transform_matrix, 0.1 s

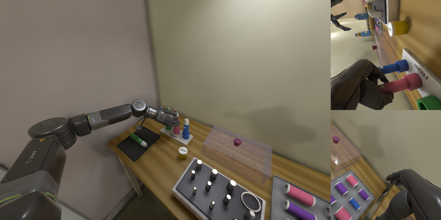R 380 -373 258, 0 0 -100, 100 0 0, 96, tips 15 -12 123, 21 106 124, 4 106 125, -13 107 122, -28 104 102. L 612 203 98, 75 -33 -57, 38 92 -3, 10, tips 14 -29 124, 15 -62 126, 6 -45 63, -10 -43 56, -22 -42 51. Base. Head 24 25. Camera 164 38 500, 74 38 -55, 41 -91 -7
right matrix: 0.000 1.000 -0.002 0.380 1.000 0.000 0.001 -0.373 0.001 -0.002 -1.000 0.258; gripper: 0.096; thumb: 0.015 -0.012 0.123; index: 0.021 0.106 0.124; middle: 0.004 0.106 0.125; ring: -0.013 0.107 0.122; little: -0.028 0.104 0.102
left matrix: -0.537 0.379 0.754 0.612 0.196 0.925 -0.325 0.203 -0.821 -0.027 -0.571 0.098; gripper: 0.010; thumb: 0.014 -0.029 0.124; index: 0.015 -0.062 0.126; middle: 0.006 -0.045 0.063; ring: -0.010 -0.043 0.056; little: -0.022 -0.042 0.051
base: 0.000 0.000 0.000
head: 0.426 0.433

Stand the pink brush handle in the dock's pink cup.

right matrix: 0.000 1.000 -0.002 0.380 1.000 0.000 0.002 -0.373 0.002 -0.002 -1.000 0.258
left matrix: -0.537 0.379 0.754 0.612 0.197 0.925 -0.325 0.204 -0.820 -0.027 -0.571 0.083; gripper: 0.000; thumb: 0.015 -0.046 0.118; index: 0.019 -0.044 0.119; middle: 0.006 -0.045 0.062; little: -0.021 -0.042 0.051
